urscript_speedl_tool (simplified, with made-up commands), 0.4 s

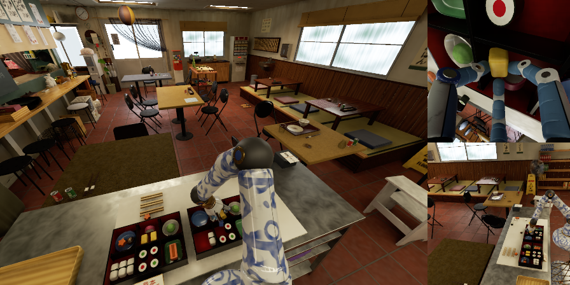R 36 740 494, 36 88 30, -93 32 18, 24, tips 0 -21 147, 18 12 147, -14 8 144. Base. Camera 1598, 0 55 84, 100 0 0

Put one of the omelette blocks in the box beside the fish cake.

speedl(in_tool([0.000, 0.000, 0.000, 0.00, 0.00, 0.00]), a=5)
rq_move(202)
set_thumb([0.000, -0.010, -0.001])
set_index([0.010, 0.008, -0.001])
set_middle([-0.008, 0.006, 0.000])
set_base([0.000, 0.000, 0.000])
